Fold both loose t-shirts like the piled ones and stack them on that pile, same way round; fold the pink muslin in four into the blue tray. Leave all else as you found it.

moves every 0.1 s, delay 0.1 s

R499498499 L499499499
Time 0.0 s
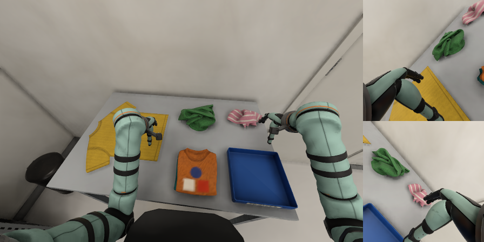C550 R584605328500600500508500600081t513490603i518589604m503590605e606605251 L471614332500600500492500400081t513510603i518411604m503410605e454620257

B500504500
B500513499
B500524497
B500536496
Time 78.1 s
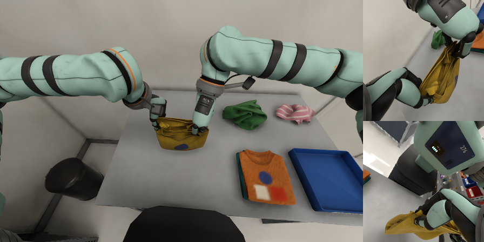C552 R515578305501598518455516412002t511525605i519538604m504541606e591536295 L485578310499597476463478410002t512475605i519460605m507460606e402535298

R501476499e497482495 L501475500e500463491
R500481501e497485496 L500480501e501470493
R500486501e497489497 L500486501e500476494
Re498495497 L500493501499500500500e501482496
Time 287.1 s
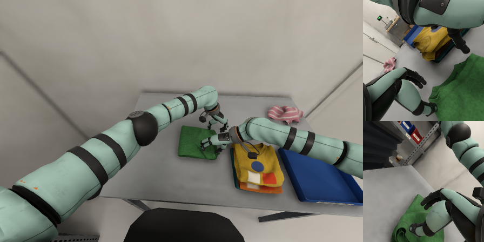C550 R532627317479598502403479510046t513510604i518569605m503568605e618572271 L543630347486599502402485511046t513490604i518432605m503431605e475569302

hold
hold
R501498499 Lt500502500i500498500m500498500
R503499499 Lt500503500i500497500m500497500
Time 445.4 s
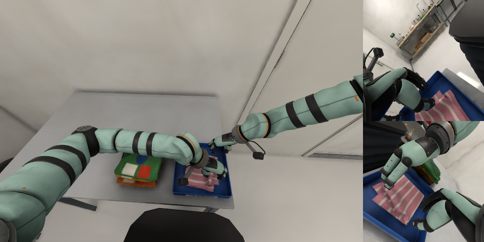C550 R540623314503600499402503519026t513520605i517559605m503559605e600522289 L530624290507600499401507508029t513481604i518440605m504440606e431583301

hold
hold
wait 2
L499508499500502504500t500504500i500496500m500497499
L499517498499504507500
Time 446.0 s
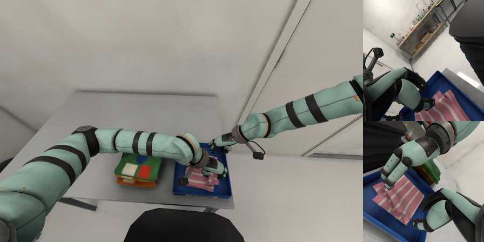C550 R540623314503600499402503519026t513520605i517559605m503559605e600522289 L530624290507600499401507508029t513481604i518440605m504440606e432583301

L499519498498504507500m500497500
L499516499499503505500i500499500
L499514499499502503500
L499512499499501502500
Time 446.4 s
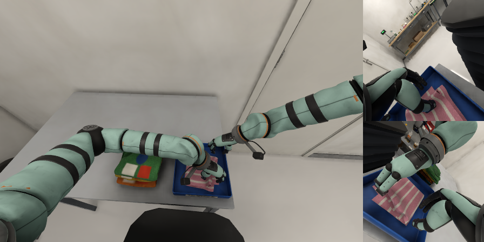C550 R540624314503600499402503519026t513520605i517559605m503559605e600522289 L529632289497600497401498514036t513485604i518436605m504436605e435584302

L499510499500501502500
L498507499499501501500
L495503499
L492501500499500498500
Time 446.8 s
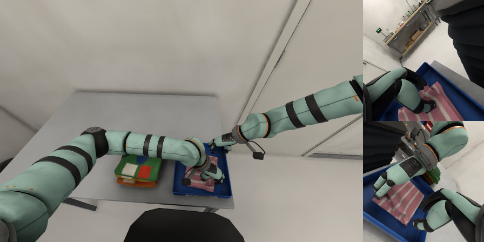C550 R540623314503600499402503519026t513520605i517559605m503559605e600522289 L529637289495600496401495515036t513485604i518436605m504436605e436585301

L489501501499500497500
L487500501499500497500
L488501501499500497500
L491502500499500497500
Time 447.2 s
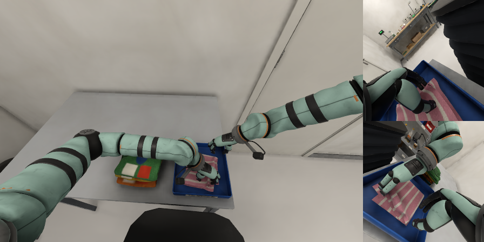C550 R540624314503600499402503519026t513520605i517559605m503559605e600522289 L525638290498600494401499515036t513485604i518436605m504436605e431586300

L493502500499499497500
L494502500499499497500
L494503501500500496500
L495503500500500496500
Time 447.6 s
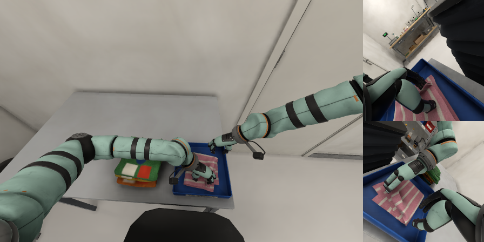C550 R540624314503600499402503519026t513520605i517559605m503559605e600522289 L522639290503600493401504515036t513485604i518436605m504436605e426588297

hold
hold
hold
hold
L501500499t500508500i500495500m500494500
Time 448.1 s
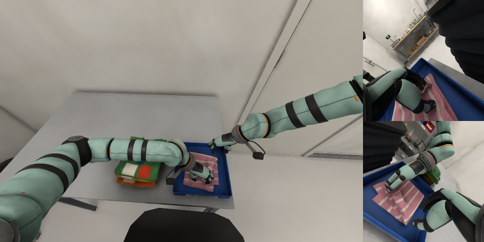C550 R540624314503600499402503519026t513520605i517559605m503559605e600522289 L521640291506600492401507515036t513484604i518436605m504436605e423589296

L502500499t500515500i500489500m500486500
L502500499t500523499i500484500m500480499
L502500498t500526497i500487500m500484499
L503500498t500522496i500491500m500491500
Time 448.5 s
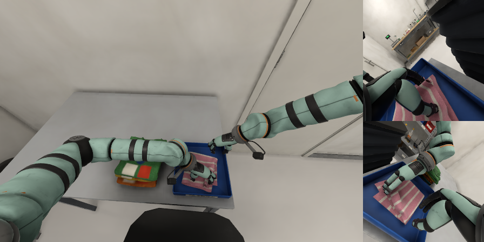C550 R540624314503600499402503519026t513520605i517559605m503559605e600522289 L522640291506600492401507515059t513496604i518425605m504423605e424589296

L503500499500500500500t500514495i500495500m500497500
L502499499500500501500t500506497i500497500
L502498498t500501499m500501500
L503498498t500494503
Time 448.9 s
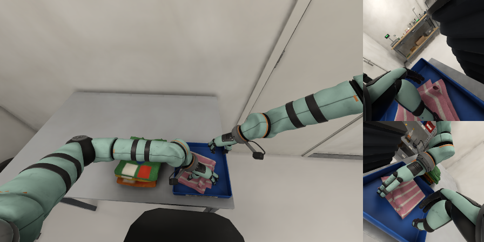C550 R540624314503600499402503519026t513520605i517559605m503559605e600522289 L523641290505600492401506515081t513517600i518416605m503415605e426589296

L503499499t500490504
L503499499t500490504
L503499499500500501500t500492503
L502499499t500493502
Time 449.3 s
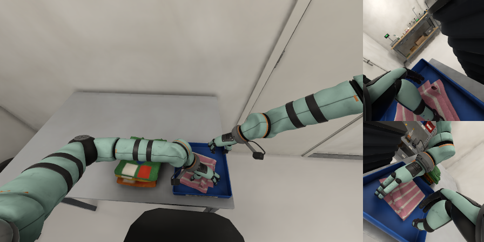C550 R540623314503600499402503519026t513520605i517559605m503559605e600522289 L525641290505600492401506515081t513511603i518415605m503415605e428589297

L502499498t500493502
L503499498
L503500498501500500500
hold
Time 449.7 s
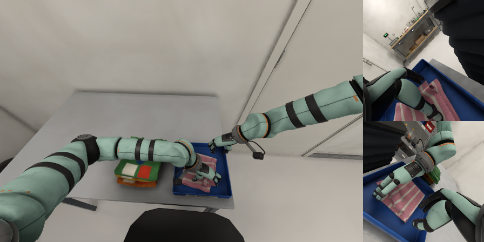C550 R540624314503600499402503519026t513520605i517559605m503559605e600522289 L526640290503600492401505515078t513506605i518415605m503415605e429589297

Lt499497500
hold
hold
hold
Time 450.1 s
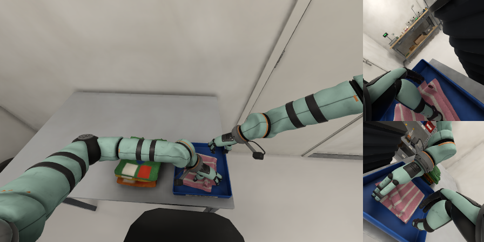C550 R540624314503600499402503519026t513520605i517559605m503559605e600522289 L526641290503600493401504515078t513505605i518415605m503415605e430589298

hold
L498498499500500497500t500495500i500503500m500503500
L496497500500500494500t500491500i500509500m500509500
L496497500500500494500t500488500i500512500m500513500
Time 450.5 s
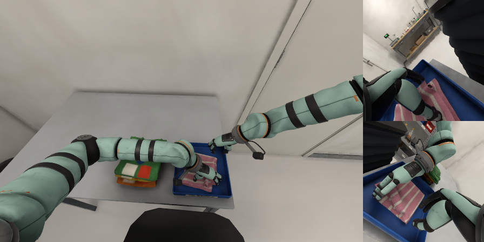C550 R540624314503600499402503519026t513520605i517559605m503559605e600522289 L526640290506600493401507515073t513503604i518417605m503417605e429589297

L496497499500500494500t500488500i500511500m500512500
L496498499t500488500i500511500m500512500
L496499500501500497500t500496500i500501500m500501500
L497499500t500492500i500504500m500502500
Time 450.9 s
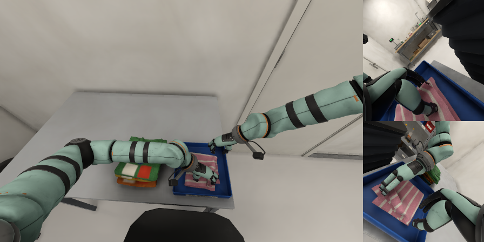C550 R540623314503600499402503519026t513520605i517559605m503559605e600522289 L524640290512599493402513515045t513489604i518432606m504432605e425591295

L496499499500500498500t501487498i500507499m500503499
L496499499500500498500t501486498i500509499m500505499
L496499500t501488498i500509499m500506500
L497499500501500499500t500492499i500506499m500506500
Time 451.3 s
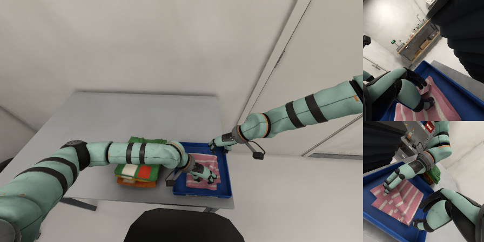C550 R540623314503600499402503519026t513520605i517559605m503559605e600522289 L523640290515599494402516515028t514477603i518439605m504435604e422591294

L497499499501500499500t500498500i500503500
L497498499t499501501m500503500
L497498499501500499500t499503501m500502500
hold
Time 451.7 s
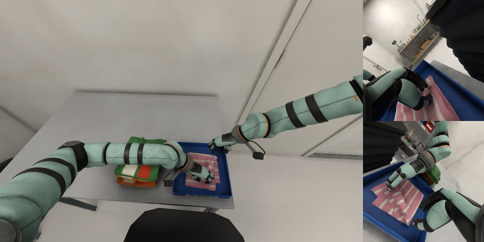C550 R540623314503600499402503519026t513520605i517559605m503559605e600522289 L522640291516599495403517515019t513473603i518443605m504441604e421591293

L498499499
L499500499501499501500t500502501
L500500499502499503500t500502501i500499501
L500500499502500505500m500500501
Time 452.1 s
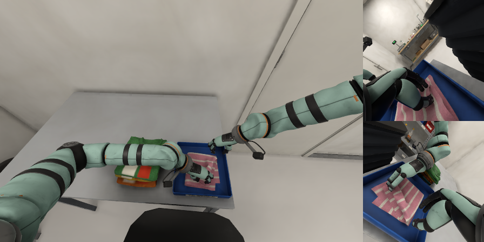C550 R540623314503600499402503519026t513520605i517559605m503559605e600522289 L521640291516599497402516514021t513476604i518443605m504441604e420592292

L500501499502501507500
L500501499502500509500i500501500m500501500
L501502499502500509500
L500502499501500506500m500501500
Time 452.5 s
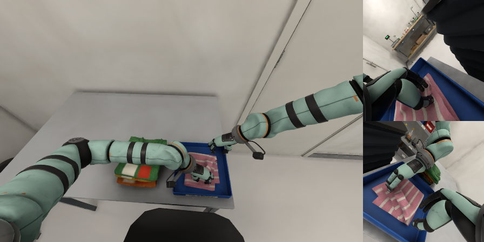C550 R540624314503600499402503519026t513520605i517559605m503559605e600522289 L521640291505600499401505515021t513475604i518442605m504442605e424590295

hold
hold
L500501499
L502502499t500507501i500494501m500495502
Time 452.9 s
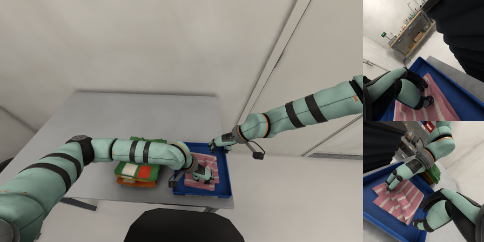C550 R540624314503600499402503519026t513520605i517559605m503559605e600522289 L521640291501600500401501515021t513476604i518443605m504443605e426589297

L502502499t500518501i500484501m500484502
L502501499t500524500i500478500m500481501
L503502498t500524499i500481499m500479500
L503502498t500521498i500490499m500483498
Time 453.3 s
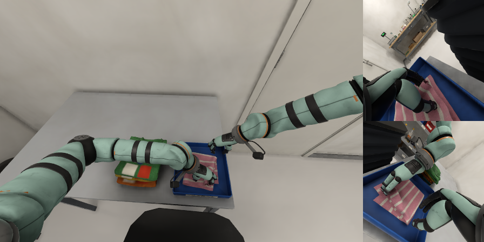C550 R540624314503600499402503519026t513520605i517559605m503559605e600522289 L523641291501600500401501515052t513491605i518425606m504429606e427589297

L502501499t500516497i500497499m500487498
L502501499t501511498m500491499
L502500498m500501501
L502500498t500502500m500505501
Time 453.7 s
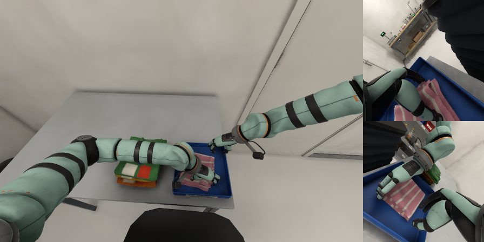C550 R540624314503600499402503519026t513520605i517559605m503559605e600522289 L524641290501600500401501515080t513509603i518420605m504413604e429590297

L503500499t500499501
L503499499t500497501m500503500
L503499498t500494501
L503500498t500492501
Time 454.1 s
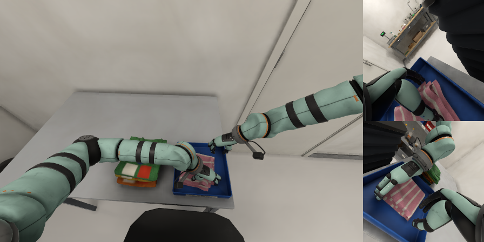C550 R540623314503600499402503519026t513520605i517559605m503559605e600522289 L526641290500600500401500515079t513510603i518419605m504419605e430590297

L503500498t500492501
L503500498t500493501
Lt500494501
L501500499t500494501
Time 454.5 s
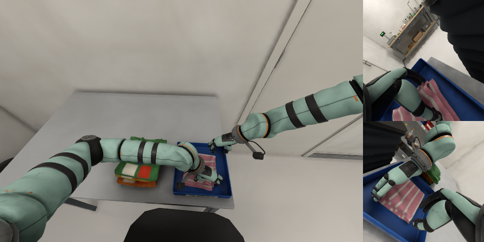C550 R540624314503600499402503519026t513520605i517559605m503559605e600522289 L527641290500600500401500515073t513504604i518419605m504419605e432590297

hold
hold
Lt500494501
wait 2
L500498499
L500495499t501495501
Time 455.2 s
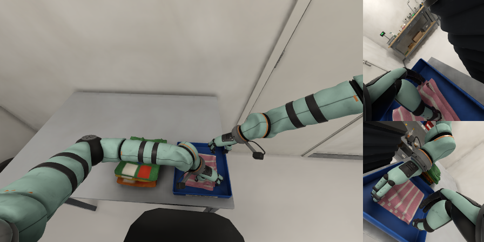C550 R540624314503600499402503519026t513520605i517559605m503559605e600522289 L527641290500600500401500515071t512502604i518419605m504419605e432590297

L499491499
L499487499t500499500
L499484499t500503499
L498482499500499500500t500504499
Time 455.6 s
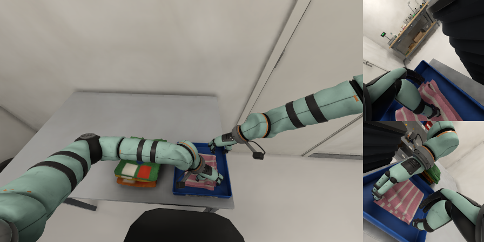C550 R540624314503600499402503519026t513520605i517559605m503559605e600522289 L527638290501600500401501515066t513498605i518419605m504419605e431588298

L498478498500497500500
L497475498500496500500t500502500
L495472499500495500500
L495471499500495501500
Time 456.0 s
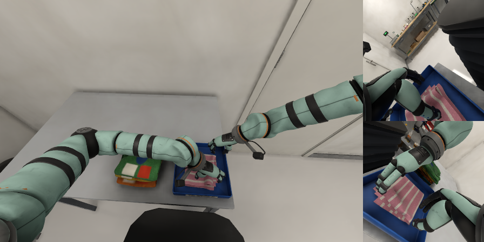C550 R540623314503600499402503519026t513520605i517559605m503559605e600522289 L526629289501600500401501511070t513501604i518419605m504419605e430584301

L497482498
L499494499
L500498499
hold
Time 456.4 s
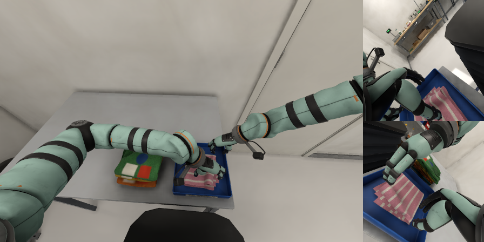C550 R540624314503600499402503519026t513520605i517559605m503559605e600522289 L525621289500600500400500507070t513502604i518419605m504419605e430579303

Le500507496
Le500524487
Le502539477
Le506545470
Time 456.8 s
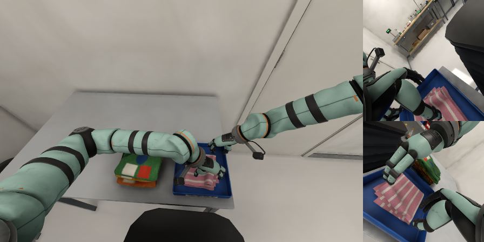C550 R540624314503600499402503519026t513520605i517559605m503559605e600522289 L525621289500600500400500507070t513502604i518419605m504419605e430584301

Le511544466
Le516541463
Le520537462
Re505506499 Le515523474
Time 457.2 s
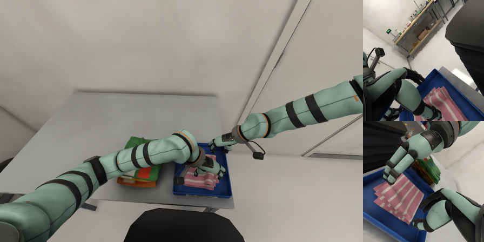C550 R540623314503600499402503519026t513520605i517559605m503559605e600522289 L525621289500600499400500507070t513502604i518419605m504419605e434603286

Re509511498
Re511511497
R499499499e513514495 Le501500502
Re516519493
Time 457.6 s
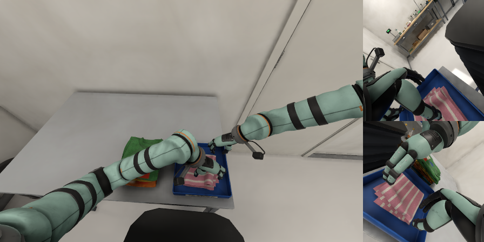C550 R539624314503600499402503519026t513520605i517559605m503559605e603524288 L525621289500600500400500507070t513502604i518419605m504419605e438609280

Re520524490
Re520529489
Re520533487
Re520537485
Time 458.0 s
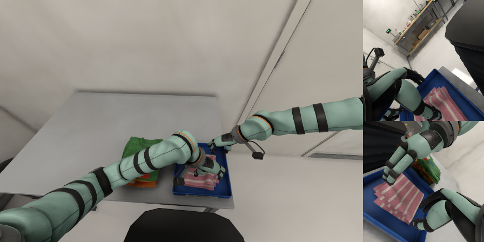C550 R539624314504600499402504519026t513520605i517559605m503559605e611534284 L525621289500600500400500507070t513502604i518419605m504419605e438609280

Re516540485
Re511540486
Re508539486
Re505541485
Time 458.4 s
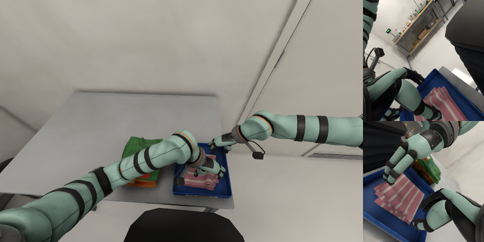C550 R539624314504600499402504519026t513520605i517559605m503559605e618551277 L525621289500600500400500507070t513502604i518419605m504419605e438609280

Re502543485
Re498543485
Re494544485
R499497500t500498500i500501500m500501500e491541485 L499497499t500502500i500498500m500498500
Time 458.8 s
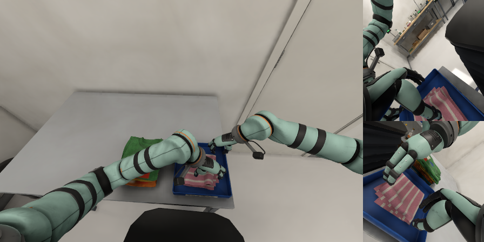C550 R539623314503600499402503519026t513520605i517559605m503559605e620569270 L525621289500600500400500507070t513502604i518419605m504419605e438609280

R502492499500502500500t500493500i500507500m500507500e496523489 L496490500500498500500t500507499i500493500m500493500
R504485498500505501500t500487500i500512500m500512500 L493481502500495500500t500508499i500493500m500492500
R507479497501507501500t500484500i500516500m500516500 L489472503500493500500i500495499m500494500
R510474497501509501500t500482500i500518500m500518500 L485466504501492500500e492485517
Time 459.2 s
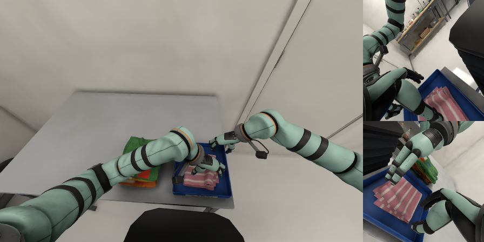C550 R541619313502600499403502524044t513511605i518568606m503568605e619579265 L523616290500600500400500502081t513509604i518412605m504412605e437607282

R511472497501511501500t500482498i500517499m500518500 L481464505500491500500e489483517
R512474496500511501500t500486498i500512499m500514500 L477466506500490500500e485480518
R512478497500511501500i500507499 L474470507500489500500e480479516
R512481498500511501500 L472474508500488500500e476479513
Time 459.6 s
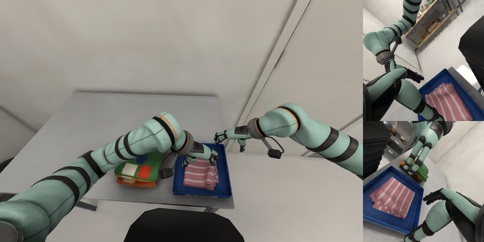C550 R547608312500600500408500539081t512491604i518588605m503588605e624574260 L514601293500600501401500487081t513510603i518413605m504411605e432599290

R512483498500510500500 L468477509500488500500e472479509
R512485497500509500500e506496490 L464479509499488501500e467480504
R512487497500509500500e505497490 L461480509499488501500e464480500
R512488497500510500500e506494490 L459481510500488500500e461480494
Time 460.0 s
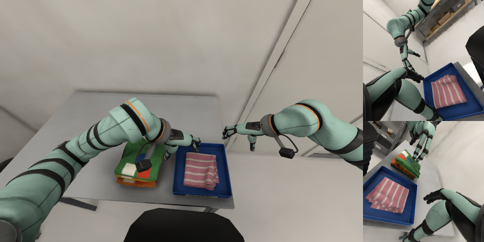C550 R552602312499600500415500553081t512489603i518589604m503590605e628570255 L500591297500600500405500469081t513510603i518413605m504411605e420590293

R513488498500510499500e506493491 L457484510500488500500e459482489
R512489498500508499500e505493492 L458486509500488501500e464487485
R508493498500506500500e504495494 L470490506500491501500e490509486
R505496498500504500500 L481495502498495502500e522535488
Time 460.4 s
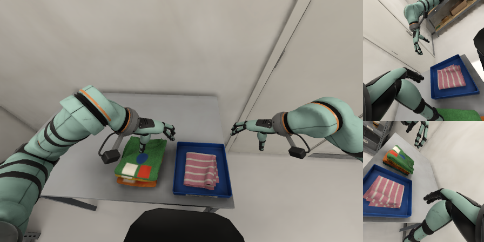C550 R558597311500600500423500564081t512489603i518589604m503590605e631567251 L483585302500600501412501452081t513510603i518413605m504411605e403583289

R504497499500503500500 L486498500497496503500e552553489
R504496499500502500500 L489497504501496501500e554545489
R504496499500502500500 L491496507503497499500e527520493
R502496498500503500500 L489496505501497500500e502503498
